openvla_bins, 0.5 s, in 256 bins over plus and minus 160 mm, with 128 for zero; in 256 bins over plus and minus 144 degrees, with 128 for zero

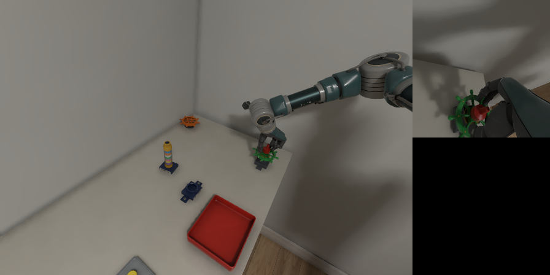R 252 45 774, -8 80 60, 90 -19 38, 44, tips 15 17 124, 24 76 125, 6 77 125, -10 40 62, -22 40 57. Base. Camera 567, 7 -80 -60

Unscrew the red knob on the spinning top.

129 129 128 124 174 162 117 128 129 128 128 127 128 128 128 128 128 128 131 128 128 129 128 128 128
